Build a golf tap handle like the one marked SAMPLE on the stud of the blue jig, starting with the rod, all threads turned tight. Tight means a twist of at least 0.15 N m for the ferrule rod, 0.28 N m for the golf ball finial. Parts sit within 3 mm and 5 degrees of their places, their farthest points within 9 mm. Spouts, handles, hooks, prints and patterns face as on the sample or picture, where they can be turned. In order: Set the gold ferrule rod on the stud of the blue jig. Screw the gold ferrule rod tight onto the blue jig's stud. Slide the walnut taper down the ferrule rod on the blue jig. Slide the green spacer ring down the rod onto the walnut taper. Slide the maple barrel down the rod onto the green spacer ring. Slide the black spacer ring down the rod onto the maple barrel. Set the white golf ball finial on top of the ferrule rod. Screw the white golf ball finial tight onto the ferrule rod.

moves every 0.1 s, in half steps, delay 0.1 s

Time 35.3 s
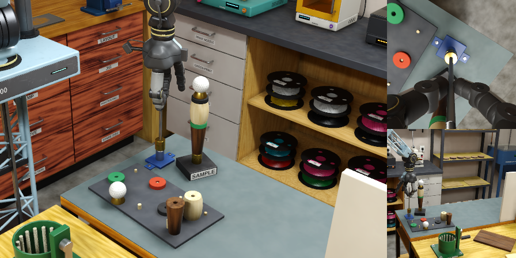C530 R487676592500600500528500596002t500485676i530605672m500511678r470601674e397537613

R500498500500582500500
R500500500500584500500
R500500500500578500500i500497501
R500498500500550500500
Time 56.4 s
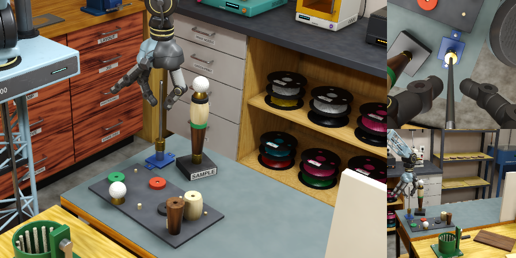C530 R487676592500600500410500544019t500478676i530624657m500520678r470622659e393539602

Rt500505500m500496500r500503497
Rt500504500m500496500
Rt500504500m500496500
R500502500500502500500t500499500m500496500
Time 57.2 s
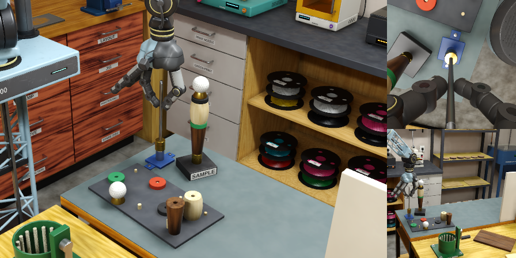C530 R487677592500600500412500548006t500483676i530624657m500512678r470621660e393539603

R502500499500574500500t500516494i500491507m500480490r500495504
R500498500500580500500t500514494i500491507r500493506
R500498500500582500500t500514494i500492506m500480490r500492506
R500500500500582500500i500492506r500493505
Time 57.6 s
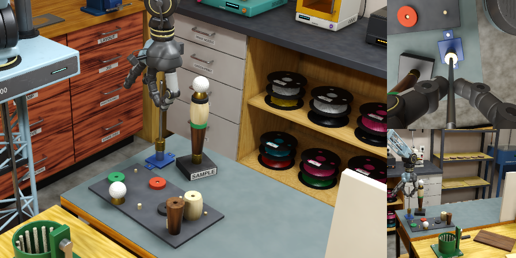C530 R487677592500600500445500583002t500486675i530617663m500511677r470617664e395538607

R500500500500582500500i500492505r500495503
R500498500500582500500i500492505r500498501
R500498500500582500500i500492505
R500500500500582500500i500492505
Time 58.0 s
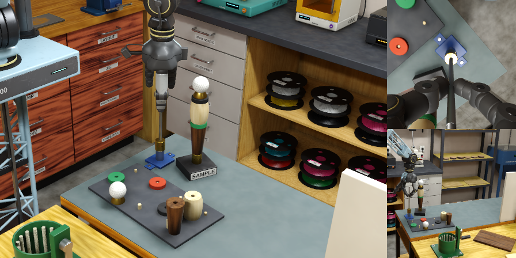C530 R487677592500600500500500600002t500486675i530608670m500511677r470605672e397537611

R500500500500582500500i500492504
R501498498500582500500
R501500498500582500500
R500500500500582500500i500496501
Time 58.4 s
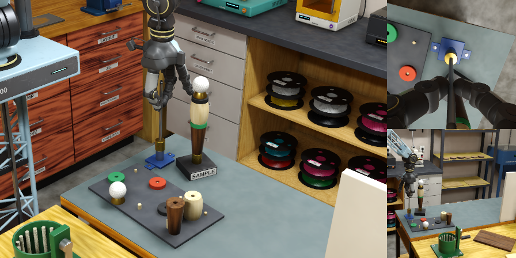C530 R487677592500600501555499584002t500486675i530598675m500511677r470603673e398537615

R500498500499576502500
R501500498499550502500
hold
R500498500
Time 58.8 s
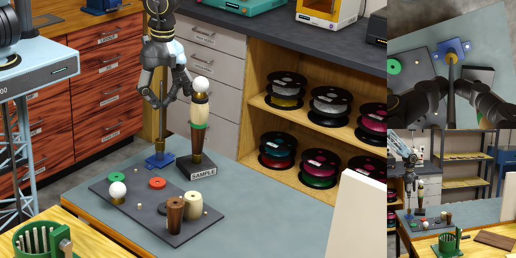C530 R487677591500600501588500547002t500486675i530594676m500511677r470603673e400536618

hold
hold
R500500500500500500500t500507498m500490496r500503498
Rt500501500m500499500r500501500
Rt500499500m500501500
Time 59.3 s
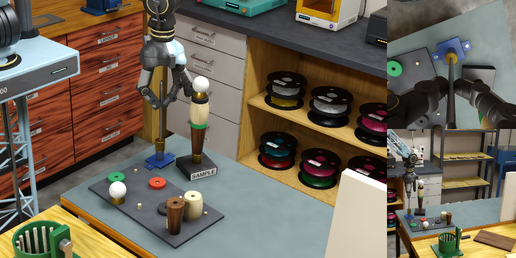C530 R487677592500600501589500546003t500485676i530594676m500511677r470602674e400536618

R500500500498500499500
R500500500495494496500t500499499m500500499
R499500502491486495500i500502499m500501500
R498500501484474489500t500495500i500506498m500506500r500503498
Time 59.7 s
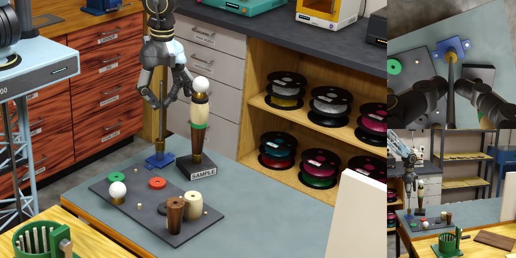C530 R487677592501600498588500548006t500483676i530594676m500513677r470603673e399536619

R497500503477466485500t500490500i500517491m500510500r500512492
R493500504473458478500t500487500i500520489m500512500r500513491
R493502504472452475500t500487500i500519488m500512500r500511492
R493510502475448472500t500489500i500514490m500511500r500507495
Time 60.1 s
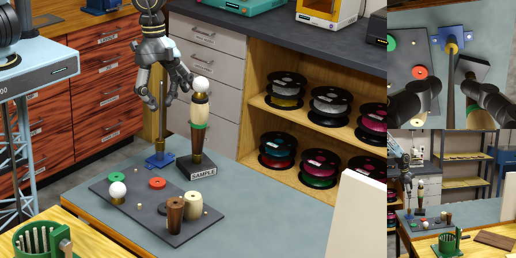C530 R487677592515598485573499568026t500474676i530612667m500523678r470614666e394533625

R493518502477448470500i500509493
R494520500485456475500i500505495r500505496
R494518500491466483500i500503497r500507494
R497516497494470486500i500503497
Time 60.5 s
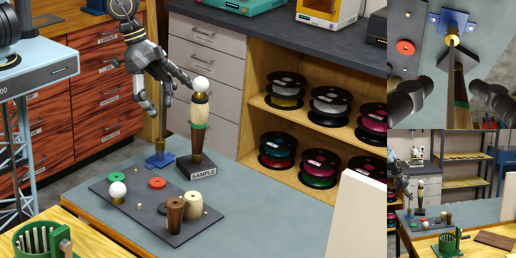C530 R486680592538590481546499589043t500466676i530622660m500532678r470620661e387531629

R498518499494470486500
R496518499495474488500
R498516499498480493500i500505496
R499512498501484496500
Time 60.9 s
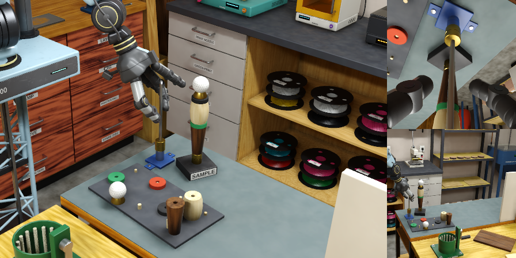C530 R486683592549586485528500596044t500465676i530622660m500532678r470624657e386531624

R499512498501484498500i500503497
R499512498501484498500
R500512500501484496500
R501512498501484496500
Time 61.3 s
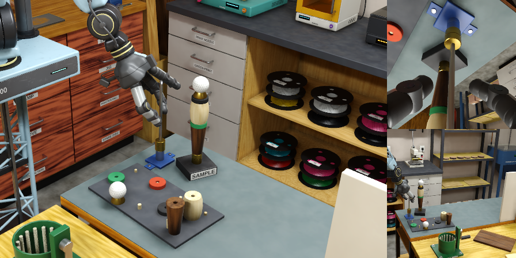C530 R486686592551585491518500598044t500465676i530625656m500532678r470624657e384533615

R498512499501484496500
R499512498499484498500
R500512500499484498500
R500516500501480498500
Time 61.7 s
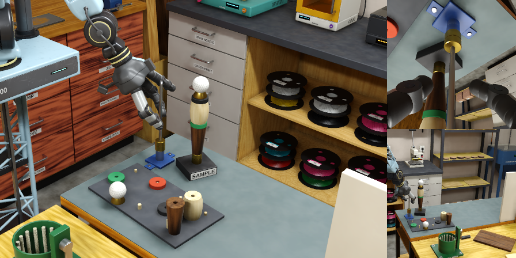C530 R486688591554584496507500600044t500465676i530625656m500532678r470624657e381535605

R499524498501472498500
R500530494501466498500
R501532496500462500500e462568368
R501532496502462501500e461578370
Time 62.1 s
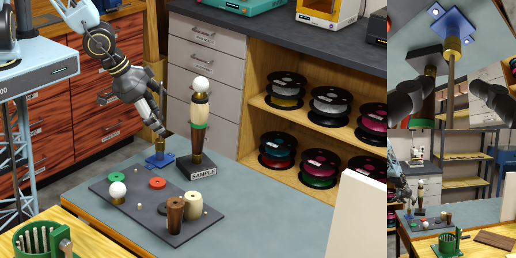C530 R486693591554584507486500599044t500465676i530625656m500532678r470624657e377542588

R501536496502462501500
R501538496502462499500e473588388
R501542496501462498500
R501542498501466498500
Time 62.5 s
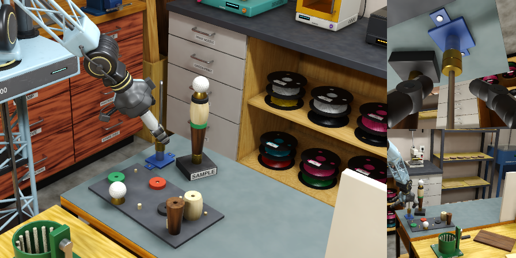C530 R486700591550584522460500592044t500465676i530625656m500532678r470624657e371558564

R501542498500476500500
R500534500500488500500e511536470
R501518502500496500500e510510493
R499504502
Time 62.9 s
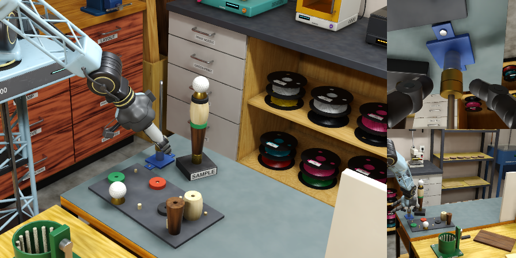C530 R486708591547583529447500585044t500465676i530625656m500532678r470624657e369572550

hold
hold
Rt500501500
Rt500504500m500496500
Rt500505500
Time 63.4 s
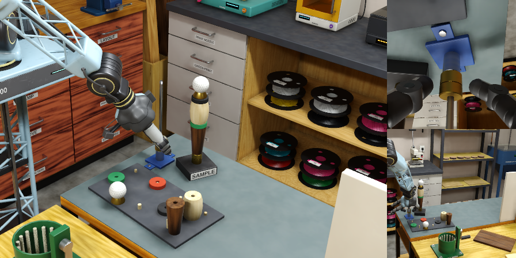C530 R486708591547584529447500585044t500465676i530625656m500532678r470624657e370572550

hold
Rt500504500m500496500
R500498500500502500500t500504500
Rt500504500m500496500
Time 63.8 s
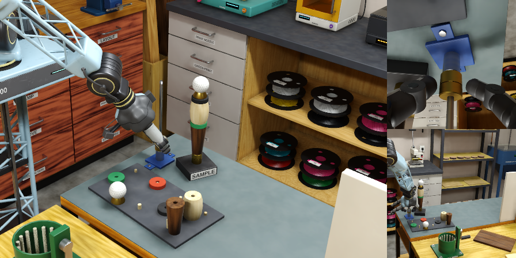C530 R486708591547584529447500585034t500470676i530625656m500528678r470624657e370572550

Rt500504500m500496500
Rt500504500
R500502500500502500500t500504500m500496500
R499502502499514502500t500499500
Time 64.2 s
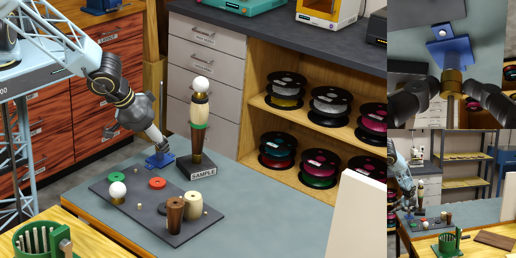C530 R486708591547584529448500585026t500474676i530625656m500524678r470624657e370572551

R499500504499524502500t500504499i500499501m500494499
R499498504499532502500t500514495i500494506m500479492r500497503
R499500504500536500500t500525490i500493506m500466484r500493506
R499500504500538500500t500528488i500493506m500463481r500491508
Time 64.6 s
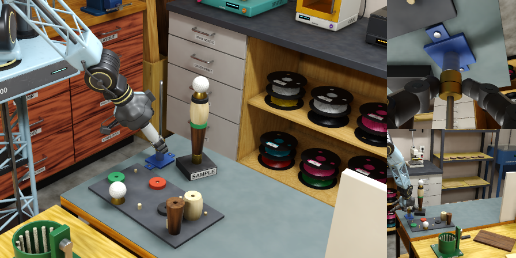C530 R486708591550584520464499593023t500475676i530622659m500521677r470623659e376563560

R499498504498536499500t500527488i500492506m500462480r500492506
R497496503498536501500i500492506r500492506e564446602
R499496504499536502500i500492506r500493505
R499496504499538502500i500492505
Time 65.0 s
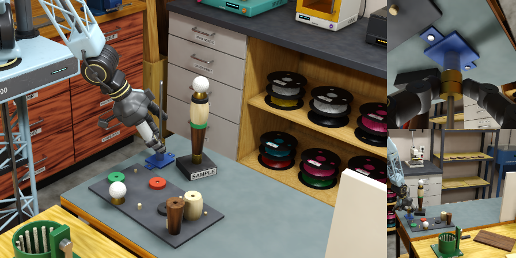C530 R486708591554584507489500599021t500477675i530613666m500520677r470610669e390550580

R499496504499538502500i500492505e550470586
R498498506498538501500i500493505r500501499e544476578
R499498504498540499500t500524490i500492504m500466483
R501496504500540500500t500526488i500495502m500462480e537486565
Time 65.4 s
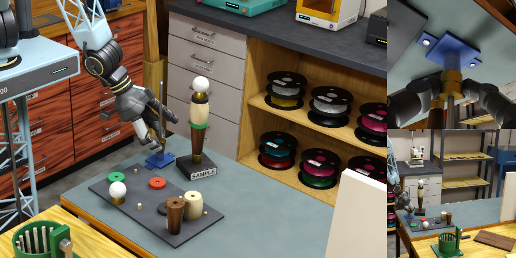C530 R486708592554584492515500599021t500477675i530605672m500521677r470605672e400545595

R501496504499540502500i500500499e531490557
R501498504499538502500i500497501
R501498504498534499500i500495502
R501496504498524499500
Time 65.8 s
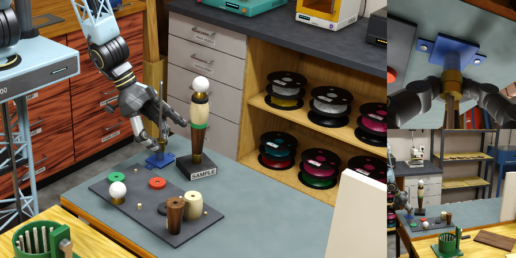C530 R486708592549584478541500591021t500477675i530600674m500520677r470603673e407543606

R499496502500518500500
R499496502500514500500
R500500500500498500500
hold
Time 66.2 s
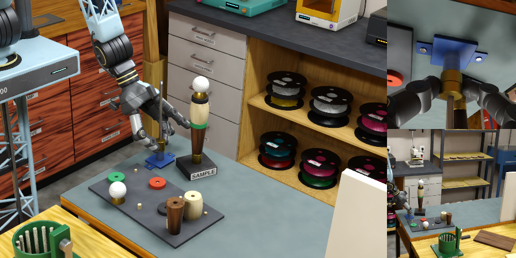C530 R486708592547584473550500587021t500476675i530596675m500520677r470603673e410542613

Rt500527488i500499501m500463481
hold
hold
Rt500520492m500471487r500504498
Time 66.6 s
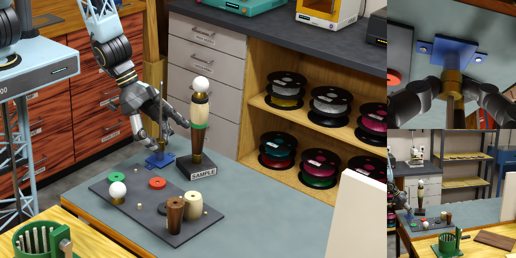C530 R486708592548584474547500588021t500476675i530595676m500520677r470603673e410542611

Rt500507498m500490497r500501499
Rt500499500i500501500m500499500r500499500
R498498501m500501500r500499501
R491486504t500499500
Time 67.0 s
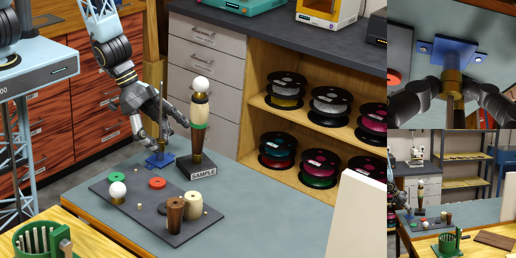C530 R486708592548584474547500588024t500475676i530596676m500522677r470603673e410542612

R483470509501498502500
R470448516501496504500t500497500i500503498m500502500r500502499e437462544
R463432520503494505500t500493500i500511493m500507500r500508494e417454563
R466442517t500490500i500515491m500511501r500514490e429462558
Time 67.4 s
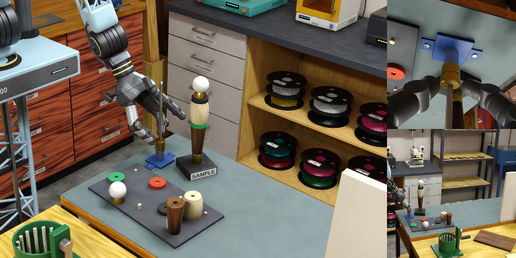C530 R482701594547585475545501589027t500473676i530597675m500523677r470605672e403538617

R480466511503496503500t500488500i500518489m500513501r500510492
R493488504t500488500i500517488m500513500r500509493
R498492501t500487500i500513490m500513500r500512490
R495488503499500502500i500508493
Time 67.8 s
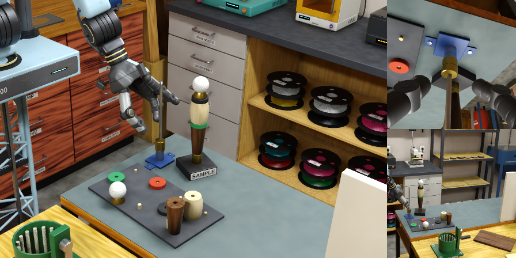C530 R478694596546586478543500590054t500460676i530618663m500538678r470612668e393533625

R493490502i500505496r500511491
R493490502499498502500
R491490502
R493490502r500504496
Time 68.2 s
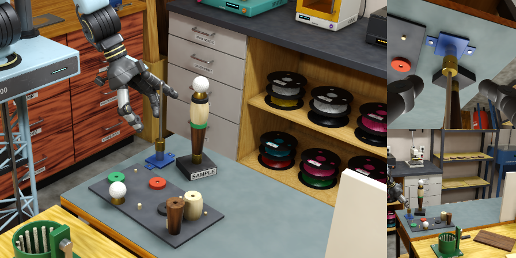C530 R477692597545586478543501590068t500453676i530625657m500544678r470621660e391531628

R495492503501500502500
R495490503r500503497
R494488505502498501500r500505496
R493490502r500503497
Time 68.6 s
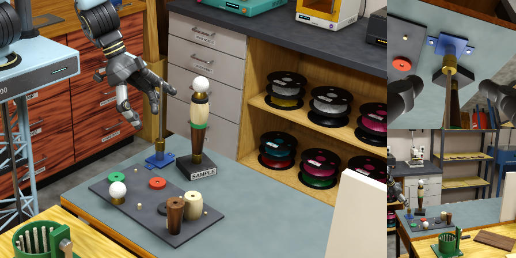C530 R476690598544587479542500591068t500453676i530625657m500545678r470621660e389530632

R494492500499498502500r500503497
R495490503r500501499
R494488505
R494490500502500501500
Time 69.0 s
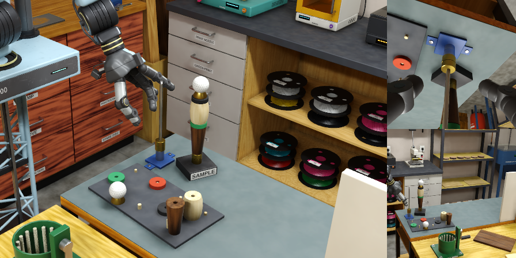C530 R475688599544587479541501591068t500453676i530625657m500545678r470625657e386530634

R493490502
R495490503501498502500
R494490505
R495490503
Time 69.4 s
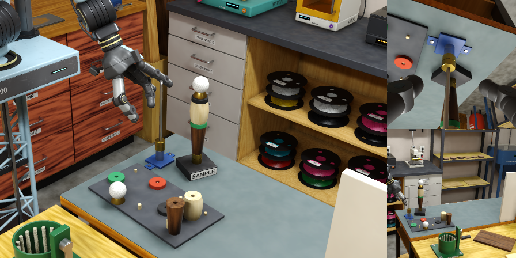C530 R473686599544588481540500592068t500453676i530625657m500545678r470625657e384529638

R493492502
R493490502499498502500
R495490503501498502500
R496488501501498502500
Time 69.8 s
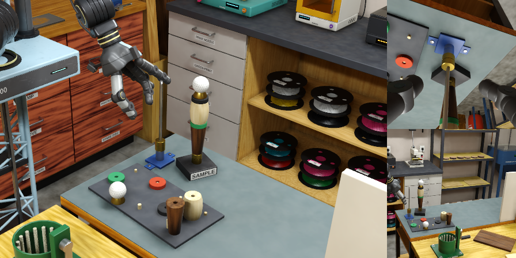C530 R472684600543588481539500592068t500453676i530625657m500545678r470625657e382528641

R494488500
R494488500501498502500
R494488500
R494488500e486498511
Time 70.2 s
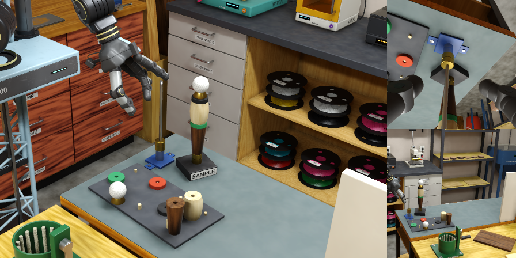C530 R471681600542589483538500592068t500453676i530625657m500545678r470625657e379528643

R494488500499500502500
R493486502499498502500
R494484500501498502500
R494486500501498502500
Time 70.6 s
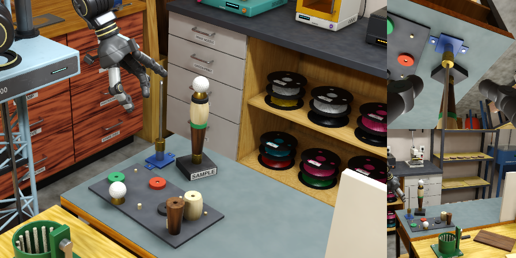C530 R470678600542589483537500593068t500453676i530625657m500545678r470625657e376527645

R494488498
R496488501499498502500
R494488500501498502500
R494488500
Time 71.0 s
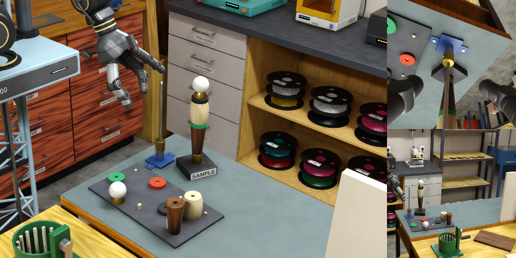C530 R468676600541590484536500593068t500453676i530625657m500545678r470625657e371527643

R496478491501498504500
R499452462502492509500
R505434433504486514500
R515438415506484516500
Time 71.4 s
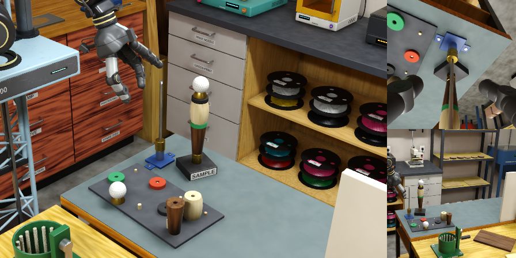C530 R468669596537592487532501595068t500453676i530625657m500545678r470625657e366526641

R526452410506486516500
R533466408504486516500
R536474406504486516500
R534480406502486515500
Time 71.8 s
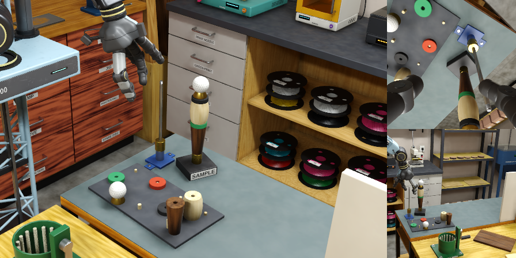C530 R472660578528596494522500598069t500453676i530625657m500545678r470625657e377527644

R538486405502486515500
R539492403502486515500
R542496398502486515500e624550468
R544502394500486515500e621558458
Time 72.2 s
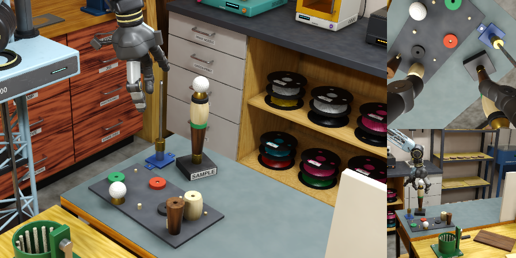C530 R480657558517599499512500599069t500453676i530625657m500545678r470625657e403534642

R546506393500486515500e614564446
R549516389500488513500e607570433
R550526387499488512500e599576425
R550542387499488510500e593584419
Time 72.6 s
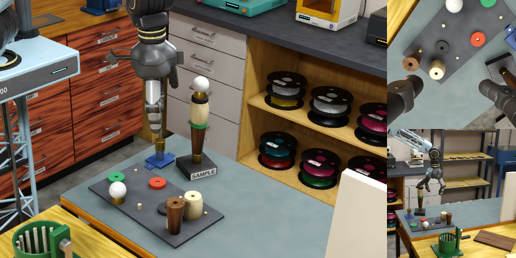C530 R489659536507600501502499600069t500453676i530625657m500545678r470625657e427547631

R548556393497490510500
R540578412498494506500
R530594434e551574440
R516604465e538558463
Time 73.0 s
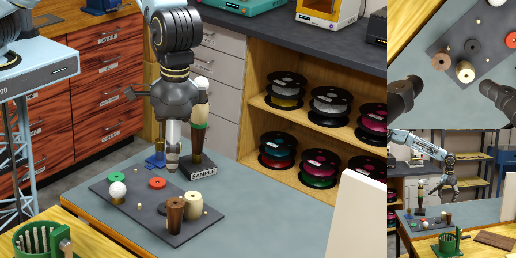C530 R498672517499600501496499600069t500453676i530625657m500545678r470625657e444565614

R506602487e528542481
R502580501
R499552502
R499524502498500499500
